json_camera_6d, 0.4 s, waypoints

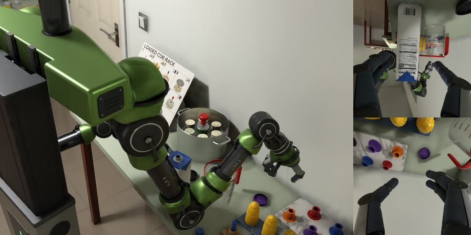R 348 186 1216, 16 61 77, -83 -34 44, 58, tips 0 -38 146, 12 36 147, -12 37 146. L -59 150 1322, 71 66 -24, 63 -45 63, 93, tips 0 56 146, 12 -54 147, -12 -54 147. Base. Camera 1902, 3 -82 -57
{"right": {"position": [0.348, 0.186, 1.216], "rotation": [-0.531, 0.715, -0.454, -0.832, -0.337, 0.441], "gripper": 0.058, "thumb": [0.000, -0.038, 0.146], "index": [0.012, 0.036, 0.147], "middle": [-0.012, 0.037, 0.146]}, "left": {"position": [-0.059, 0.150, 1.322], "rotation": [-0.309, 0.596, 0.741, 0.631, -0.455, 0.628], "gripper": 0.093, "thumb": [0.000, 0.056, 0.146], "index": [0.012, -0.054, 0.147], "middle": [-0.012, -0.054, 0.147]}, "base": [0.000, 0.000, 0.000]}

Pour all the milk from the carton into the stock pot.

{"right": {"position": [0.348, 0.186, 1.216], "rotation": [-0.531, 0.716, -0.454, -0.832, -0.337, 0.441], "gripper": 0.058, "thumb": [0.000, -0.038, 0.146], "index": [0.012, 0.037, 0.147], "middle": [-0.012, 0.038, 0.147]}, "left": {"position": [-0.064, 0.165, 1.315], "rotation": [-0.294, 0.638, 0.711, 0.623, -0.436, 0.649], "gripper": 0.093, "thumb": [0.000, 0.055, 0.145], "index": [0.012, -0.054, 0.146], "middle": [-0.012, -0.054, 0.147]}, "base": [0.000, 0.000, 0.000]}
